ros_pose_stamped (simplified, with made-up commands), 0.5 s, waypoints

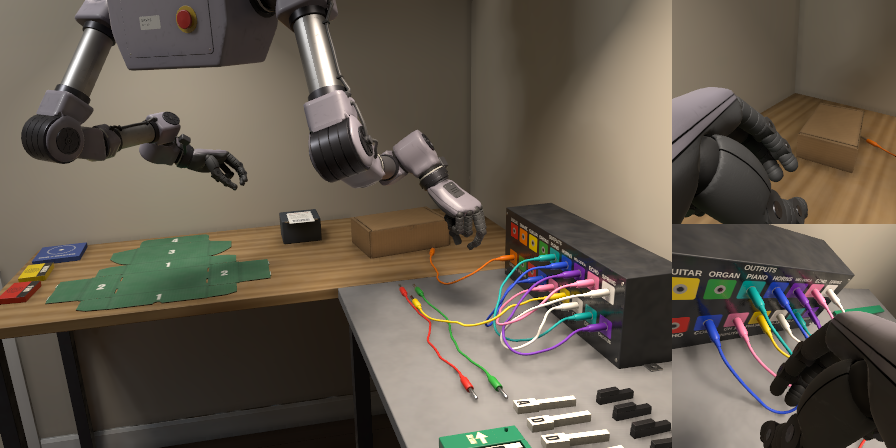R 218 -485 164, 8 -3 -100, -28 -96 0, 22, tips 15 29 124, 22 65 125, 5 65 125, -11 40 66, -27 38 59. L 258 131 253, 10 -66 -75, -97 8 -21, 22, tips 15 -28 124, 22 -65 125, 5 -66 125, -11 -40 66, -27 -38 59. Base. Camera -1009 -811 596, 85 44 -29, 44 -89 -6
right_pose: {position: {x: 0.2178, y: -0.4851, z: 0.1636}, orientation: {x: 0.989, y: -0.143, z: 0.041, w: 0.008}}
right_gripper: {position: 0.0216}
right_thumb: {thumb_x: 0.0149, thumb_y: 0.0286, thumb_z: 0.1239}
right_index: {index_x: 0.0221, index_y: 0.0655, index_z: 0.1253}
right_middle: {middle_x: 0.0050, middle_y: 0.0649, middle_z: 0.1249}
right_ring: {ring_x: -0.0113, ring_y: 0.0402, ring_z: 0.0657}
right_little: {little_x: -0.0271, little_y: 0.0377, little_z: 0.0594}
left_pose: {position: {x: 0.2580, y: 0.1309, z: 0.2526}, orientation: {x: 0.605, y: -0.713, z: 0.304, w: 0.184}}
left_gripper: {position: 0.0222}
left_thumb: {thumb_x: 0.0146, thumb_y: -0.0284, thumb_z: 0.1240}
left_index: {index_x: 0.0221, index_y: -0.0653, index_z: 0.1251}
left_middle: {middle_x: 0.0050, middle_y: -0.0658, middle_z: 0.1254}
left_ring: {ring_x: -0.0113, ring_y: -0.0400, ring_z: 0.0660}
left_little: {little_x: -0.0271, little_y: -0.0378, little_z: 0.0591}
base: {forward: 0.0000, left: 0.0000, turn_left: 0.000}

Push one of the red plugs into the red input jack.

right_pose: {position: {x: 0.2311, y: -0.3675, z: 0.1075}, orientation: {x: 0.961, y: 0.271, z: 0.046, w: -0.005}}
right_gripper: {position: 0.0218}
right_thumb: {thumb_x: 0.0149, thumb_y: 0.0278, thumb_z: 0.1240}
right_index: {index_x: 0.0218, index_y: 0.0654, index_z: 0.1253}
right_ring: {ring_x: -0.0115, ring_y: 0.0402, ring_z: 0.0658}
right_little: {little_x: -0.0272, little_y: 0.0379, little_z: 0.0593}
left_pose: {position: {x: 0.2582, y: 0.1310, z: 0.2527}, orientation: {x: 0.605, y: -0.713, z: 0.304, w: 0.184}}
left_gripper: {position: 0.0223}
left_thumb: {thumb_x: 0.0144, thumb_y: -0.0285, thumb_z: 0.1247}
left_index: {index_x: 0.0220, index_y: -0.0653, index_z: 0.1251}
left_middle: {middle_x: 0.0050, middle_y: -0.0665, middle_z: 0.1245}
left_ring: {ring_x: -0.0113, ring_y: -0.0400, ring_z: 0.0661}
left_little: {little_x: -0.0272, little_y: -0.0381, little_z: 0.0586}
base: {forward: 0.0001, left: -0.0001, turn_left: 0.000}
